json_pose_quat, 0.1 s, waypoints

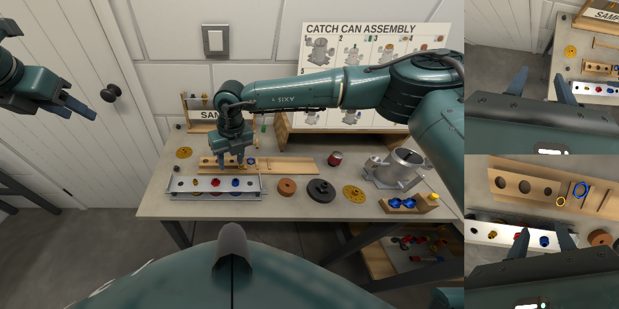R 453 4 86, 1 0 -100, 38 -92 0, 48. L 442 347 263, 49 -4 -87, -10 -100 -1, 50. Base. Head 0 46. Camera 110 0 472, 70 0 -72, 0 -100 0
{"right": {"position": [0.453, 0.004, 0.086], "rotation": [0.000, -0.981, -0.194, -0.004], "gripper": 0.048}, "left": {"position": [0.442, 0.347, 0.263], "rotation": [0.008, 0.966, -0.048, 0.256], "gripper": 0.050}, "base": [0.000, 0.000, 0.000], "head": [0.000, 0.798]}

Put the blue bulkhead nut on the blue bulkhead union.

{"right": {"position": [0.489, -0.031, 0.076], "rotation": [-0.001, -0.906, -0.424, -0.002]}, "left": {"position": [0.442, 0.346, 0.263], "rotation": [0.010, 0.966, -0.044, 0.256]}, "head": [-0.002, 0.797]}
